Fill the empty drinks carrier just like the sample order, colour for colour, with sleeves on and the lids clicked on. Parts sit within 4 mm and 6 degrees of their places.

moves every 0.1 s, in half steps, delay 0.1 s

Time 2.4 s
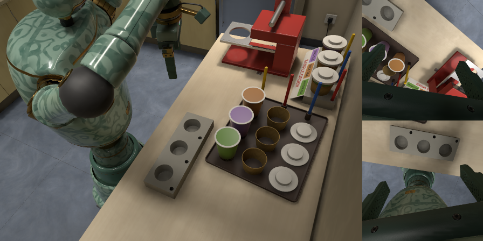C549 R482619398500600499493499400110e448582338 L484616472501600500506500600110e459584535

hold
hold
R496496501
B500500498
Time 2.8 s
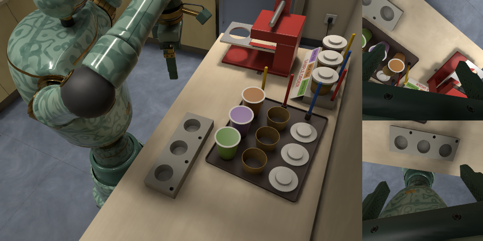C549 R483619398500600499493499400110e449582338 L484616472501600500506500600110e459584535

B502501489
B504503477
B506505464
B508506453
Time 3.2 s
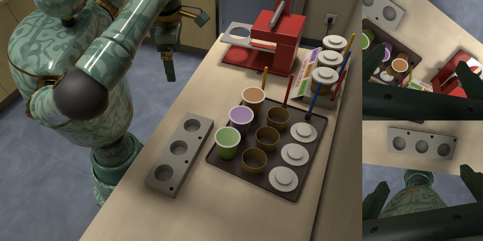C549 R481619393500600499487499401110e444582335 L488616467501600499513500599110e467584532

B510506443
B511507434
B512508429
B513509425
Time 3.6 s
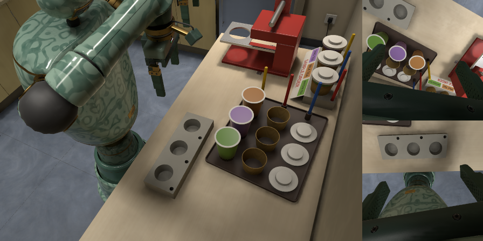C549 R476619378500600500468500405110e428582329 L496616449501600499531500595110e488584517

B513509424
B513508425
B512508429
B511507434
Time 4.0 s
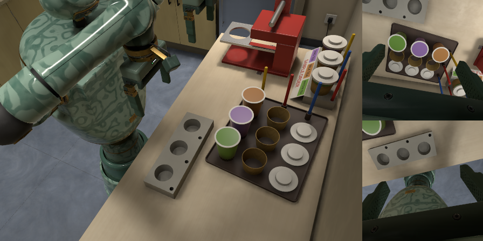C549 R467619363500600500448500415110e409582326 L502616428500600499552500585110e509584496

B510506442
B508506451
B506505462
B504503475
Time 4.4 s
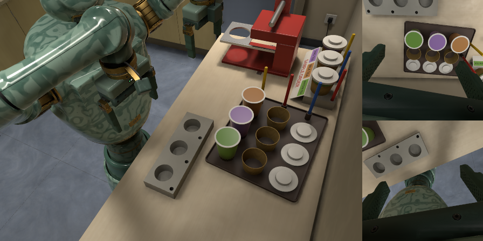C549 R458619354500600500435500424110e395582326 L503616413500600499564500577110e520584479

B502501487
hold
hold
hold
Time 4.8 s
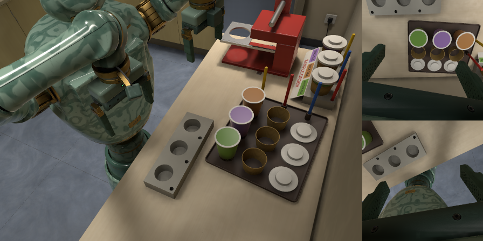C549 R456619353500600500434500425110e393582326 L503616410500600499566500575110e522584476

L500500500
hold
hold
hold
hold
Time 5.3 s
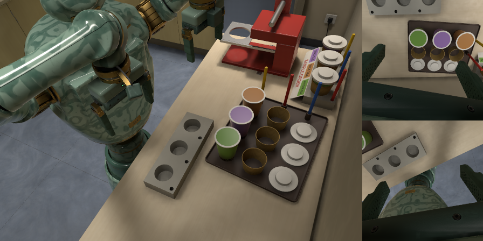C549 R457619353500600500434499425110e393582326 L503616410500600499566500575110e522584476

L500500500500498500500
L504502499500492500500
L511506497498484501500
L520510495496474501500
L531514494496462501500
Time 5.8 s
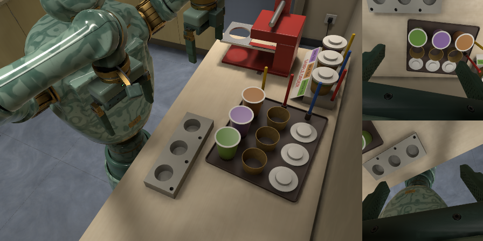C549 R457619353500600500434500425110e393582326 L505617410500600498559502581110e523585476

L538518491497452503500
L544524491495442505500
L552528491495432505500e513522514
L560534493495424505500e512522516
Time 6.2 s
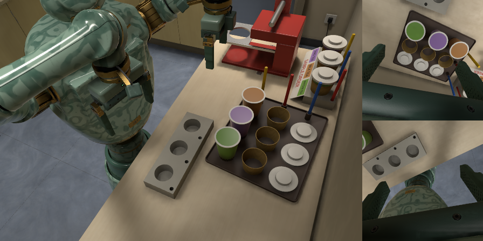C549 R457619353500600500434500425110e393582326 L513622408498600495524506597110e526590478

L563538496495420505500e514528516
L566544499497414505500e516534517
L574550503497408505500e514532516
L577554508496404507500e513532520
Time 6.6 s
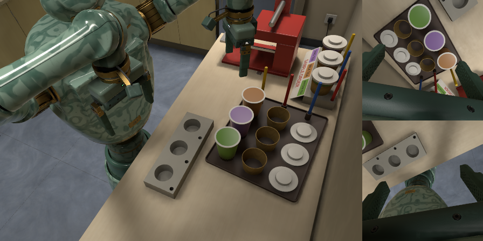C549 R457619353500600500434500425110e393582326 L528631407498600491462508592110e529597482

L575558512498402508500
L576560518498400506500
L574564524498400506500
L571564529498404506500e508534525
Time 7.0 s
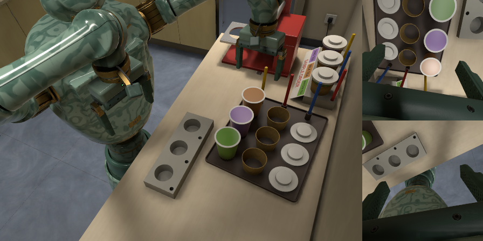C549 R457619353500600500434500425110e393582326 L545644410500599488410505542110e532605486

L565564534501408504500e504526524
L560562537501412502500e505528520
L556558538499416502500e502526523
L551554541499422502500
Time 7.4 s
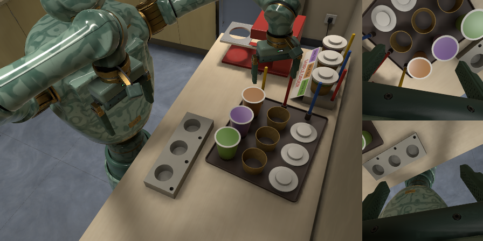C549 R457618353500600500434500425110e393582326 L559658418503599490403501476110e532611491

L545552539502430501500
L538544535502440501500
L529538533500450500500
L521528529501460498500
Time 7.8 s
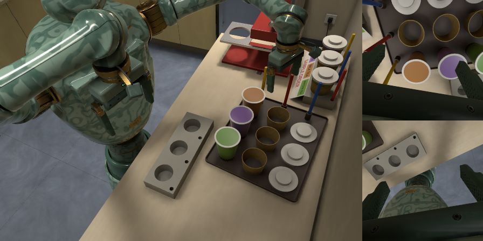C549 R457619353500600500434499425110e393582326 L568668425506600492423499436110e533615493

L517522523501470498500e500504508
L511514513501480498500
L505506505500490500500
hold
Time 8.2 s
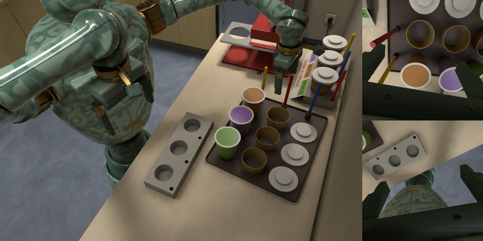C549 R457619353500600500434499425110e393582326 L572673430508600494442500419110e533617496

hold
hold
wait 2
L498498501
hold
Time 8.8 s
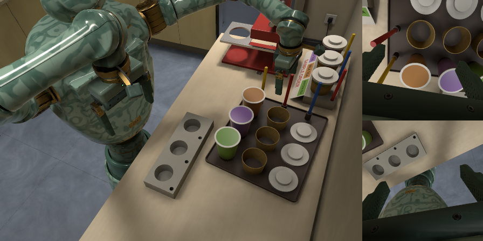C549 R457619353500600500434499425110e393582326 L572673430508600494442500419110e533617496

L498498501
hold
hold
L502514501500500500460
L502534501500500500460
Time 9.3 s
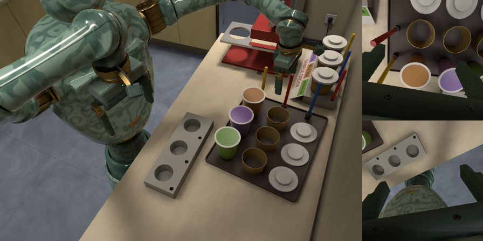C549 R457619353500600500434499425110e393582326 L572673430508600494442500419105e533617496

L502560501500500500460
L502578501500500500474
L502588501
L500592500
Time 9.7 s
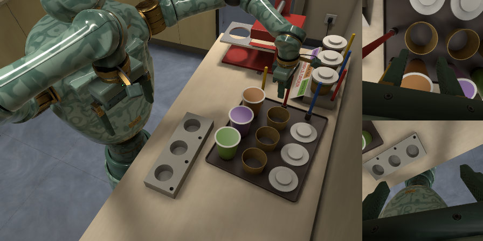C549 R457619353500600500434499425110e393582326 L572690430507600495442500419044e534624495

L498590499
L498582501
L498560501
L498540501498500499500
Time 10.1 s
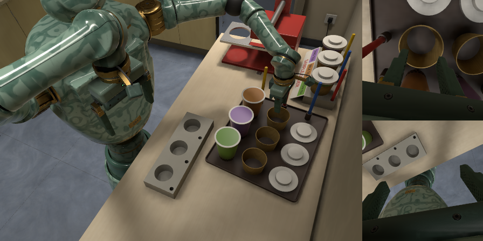C549 R457619353500600500434499425110e393582326 L572706430508600495442500419044e534631493

L498518499
L500506500
hold
hold
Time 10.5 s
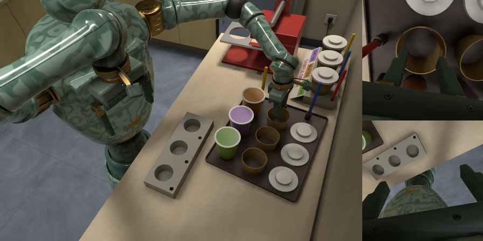C549 R457619353500600500434499425110e393582326 L573710430508600494442500419044e534633492

L499512502
L501528502
L501538502
L499538502
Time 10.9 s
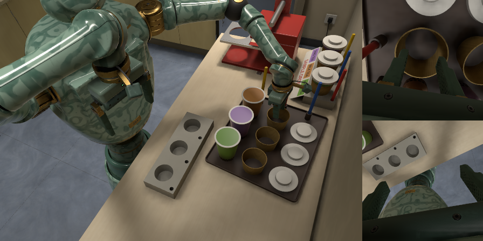C549 R457619353500600500434499425110e393582326 L573715430508600494442500419044e534636491

L499528502
L500514500500500500515
L498504499
hold
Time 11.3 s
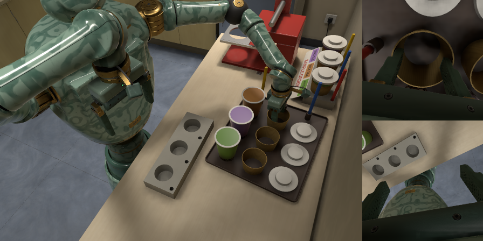C549 R457619353500600500434499425110e393582326 L573719430508600494442500419057e534638490

hold
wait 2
L499482502
L500458500
L501428498e501460511
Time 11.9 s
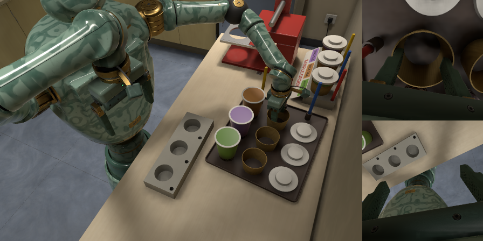C549 R457619353500600500434499425110e393582326 L573717430508600494442500419057e534636491

L502408501501500498500
L500394500
L494394498
L479398494
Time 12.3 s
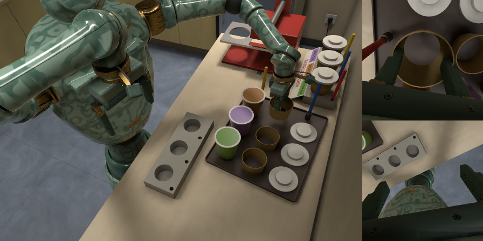C549 R457619353500600500434499425110e393582326 L573697430509599494442500419057e534626495

L459406489
L435428480
L414454475
L400482471
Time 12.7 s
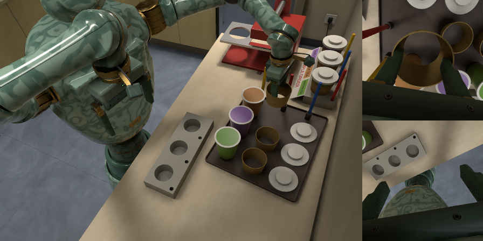C549 R457619353500600500434499425110e393582326 L562680427509599494442500419057e533620497

L394500469
L394512469499500502500
L394514469
L392514469e507500465
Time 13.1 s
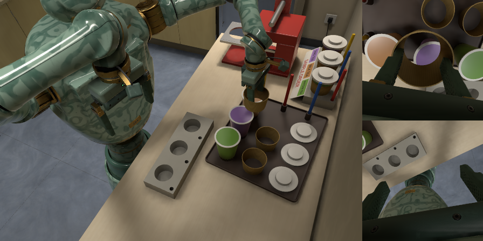C549 R457619353500600500434499425110e393582326 L540680420509599494442501419057e533620494

L394514469e508496456
L392516469
L392516469
L394514469
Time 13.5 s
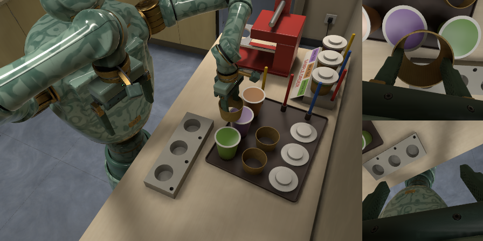C549 R457619353500600500434499425110e393582326 L521683414509599495442501419057e535620486

L394514469
L396514470499500504500
L394514471
L396516472
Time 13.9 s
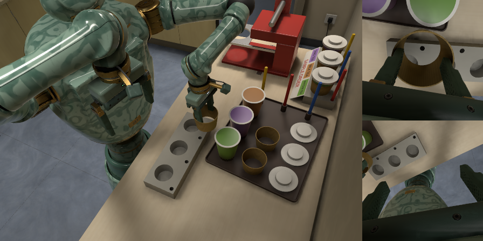C549 R457619353500600500434499425110e393582326 L496686407508600495442501418057e534623463

L402522471
L413544477
L434560482
L463558492
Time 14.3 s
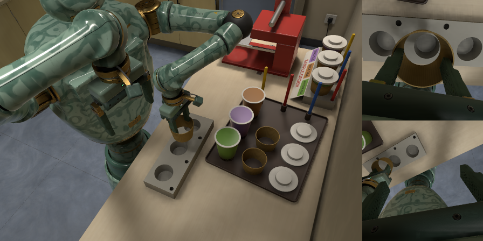C549 R456619353500600500434499425110e393582326 L477694401508600495442501419057e528631444

L486546498
L498524499
L500508500
hold
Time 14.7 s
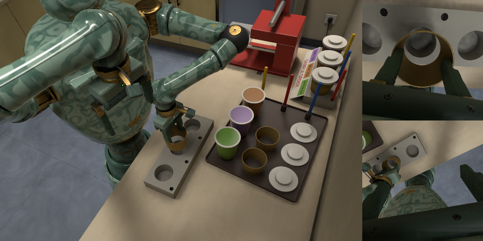C549 R457619353500600500434499425110e393582326 L474702400508600495442500419057e527635443

hold
hold
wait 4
L503510503
L505520503
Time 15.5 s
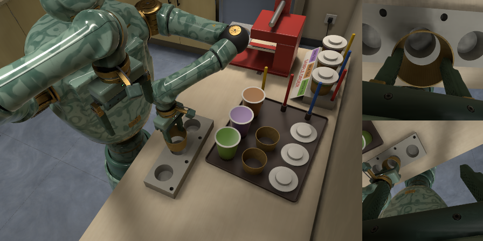C549 R457619353500600500434499425110e393582326 L474702400508600495442500419057e527635443

L505526505
L503528505
L501524502
L500518500
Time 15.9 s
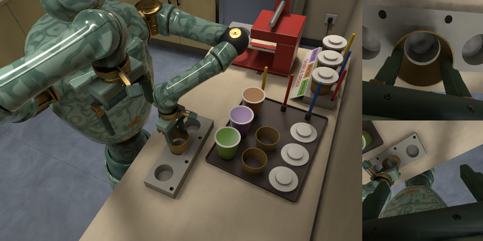C549 R457619353500600500434499425110e393582326 L475708401508600495442500419057e527639444

L500510500
Le502494499
hold
hold
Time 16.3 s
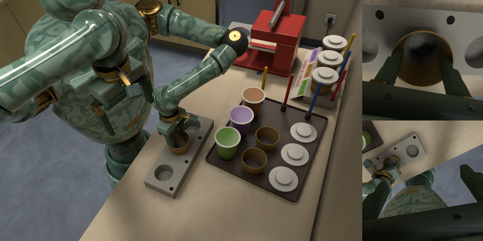C549 R457619353500600500434499425110e393582326 L475710401508600495442500419057e527639444

hold
L499498502500500500490
L499498502500500500490
L500500500500500500490
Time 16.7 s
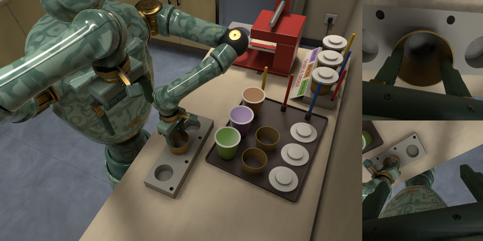C549 R457619353500600500434499425110e393582326 L475710401508600495442500419048e527639444

L498500499500500500497
L498492499
L500474500
L508452500
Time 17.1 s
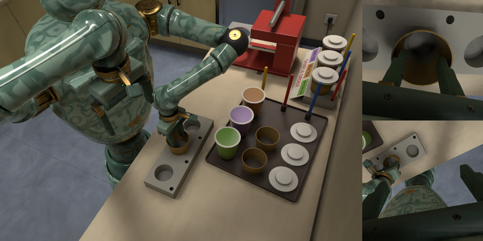C549 R457619353500600500434499425110e393582326 L475709401508600495442500419044e527639444

L529432502
L553432504
L581456505
L600484506
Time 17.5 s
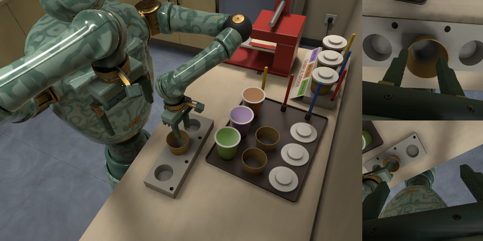C549 R456619353500600500434500425110e393582326 L486695401508600494442500419044e532628454

L608500506501500498500
L609504504
L609504504
L609504504
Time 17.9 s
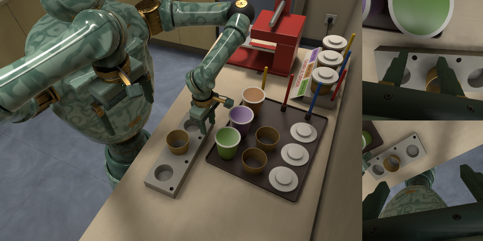C549 R457619353500600500434500425110e393582326 L509695402508600494442500419044e535626469

L608504506
L610506507
L608504506
L606504506
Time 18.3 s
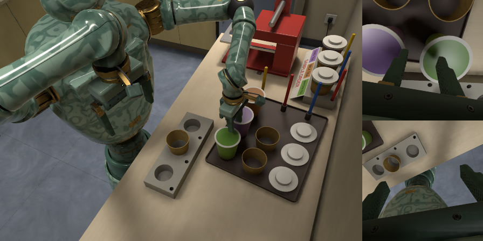C549 R457619353500600500434500425110e393582326 L532696404507600494442500419044e536627477

L609506504
L600520504
L582544503
L559558504
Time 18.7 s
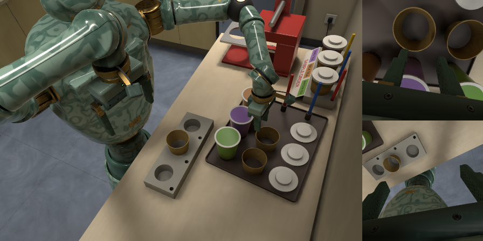C549 R457619353500600500434499425110e393582326 L554701405507600494442499419044e536629477

L531554502
L508540500
hold
L496504499
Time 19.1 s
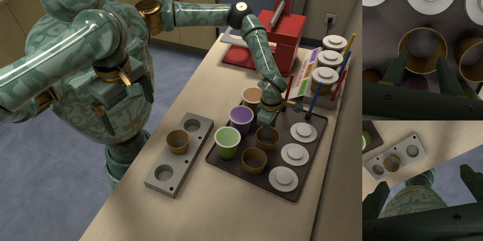C549 R457619353500600500434499425110e393582326 L558710406508600494442500419044e535634475

hold
hold
hold
L500514500
L500530500
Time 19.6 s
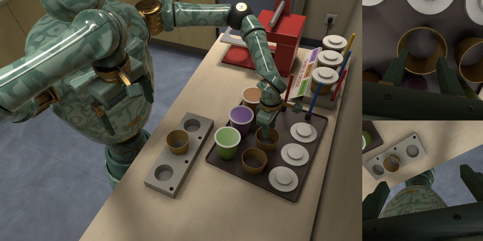C549 R457619353500600500434499425110e393582326 L558710406508600494442500419044e535635475

L498540499
L498540501
L499530502
L498516499500500500515
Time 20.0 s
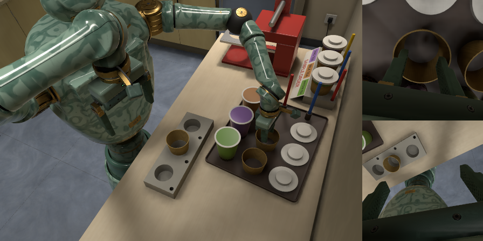C549 R457619353500600500434499425110e393582326 L558718406508600494442500419044e535639473

L498506499
hold
hold
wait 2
L499482502500502500500
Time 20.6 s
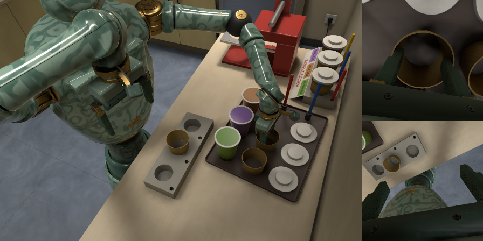C549 R457619353500600500434499425110e393582326 L558720405508600494442500419057e535639473

L500458500500504500500
L501430498501508498500
L500410500501510498500
L500396500500512500500e503440513
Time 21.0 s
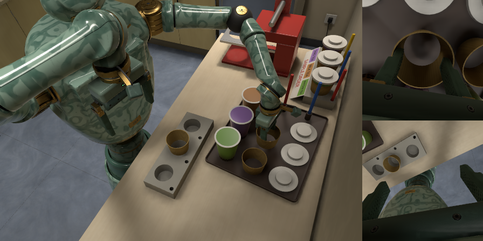C549 R457619353500600500434499425110e393582326 L558709405508599494438500421057e535632476

L494394498500514500500
L481398495502516501500
L464408488502518501500
L437430479499518502500
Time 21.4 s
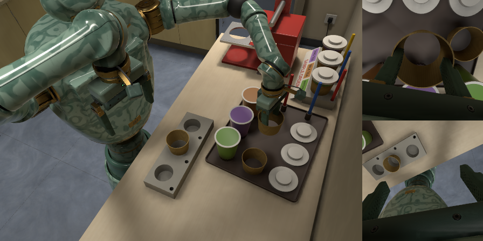C549 R457619353500600500434499425110e393582326 L555687405508599493430500428057e535620478

L414454473499518502500
L403482470500518500500
L401502469500516500500
L397514468499514502500
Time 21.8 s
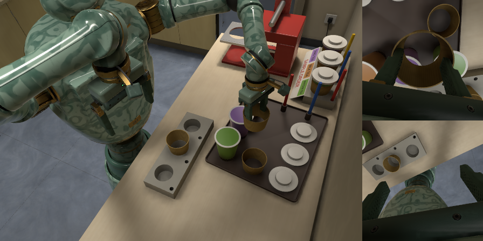C549 R457619353500600500434499425110e393582326 L537679399507599492421500439057e535617473

L399516469499512502500
L398516470499514502500
L396516470499514502500
L398516470499514502500
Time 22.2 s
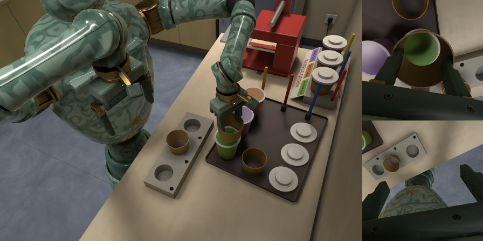C549 R457619353500600500434499425110e393582326 L518682392506599491416500446057e534618465

L399516469500514500500
L399516469500514500500
L399514469499514502500
L398514470499514502500
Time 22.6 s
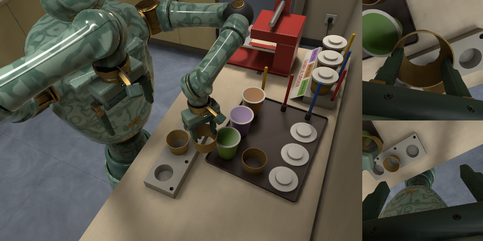C549 R457619353500600500434499425110e393582326 L494687384505599491410501456057e529621446

L398516470499512502500e461508423
L400520471499514502500
L404526472500514500500
L419544476498514499500
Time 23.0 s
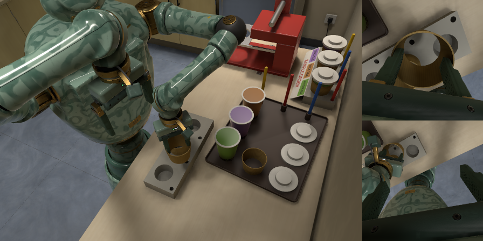C549 R457619353500600500434499425110e393582326 L472691377504600491406500465057e519624430

L438562483498514501500
L465558491499512502500
L486544496499508502500
L498524501
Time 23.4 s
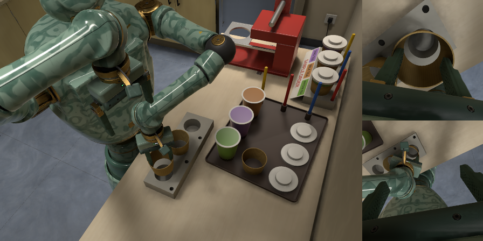C549 R457619353500600500434499425110e393582326 L461703374503600491403500474057e514632423

hold
hold
L500498500
L500500500
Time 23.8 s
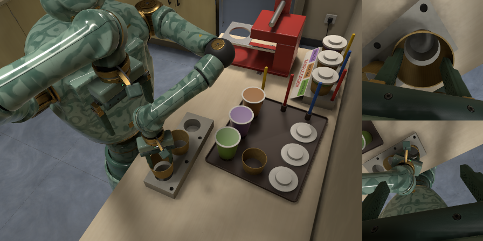C549 R457619353500600500434499425110e393582326 L461705374502600491403500475057e514633423

L498510499501500498500
L498522499
L498524499
L500522500
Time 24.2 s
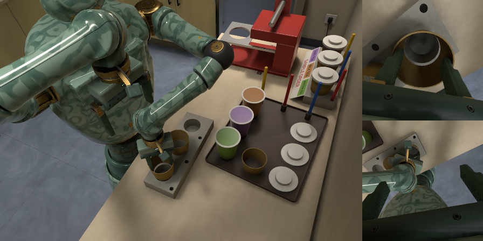C549 R457619353500600500434500425110e393582326 L461708374503600491403501475057e513635423

L500512500
hold
hold
L499500502500500500490
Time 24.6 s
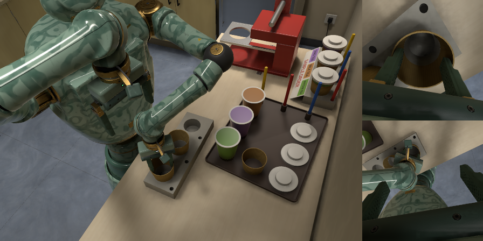C549 R457619353500600500434500425110e393582326 L461710374503600491403501475057e513636422

L499500502500500500490
L500500500500500500497
hold
L498496501500502500500
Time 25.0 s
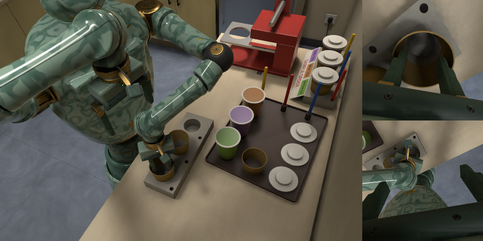C549 R457619353500600500434499425110e393582326 L461710374503600491403501475044e513636422

L499480502498504499500
L506460502498506499500
L531446502496516501500
L557444503496524501500
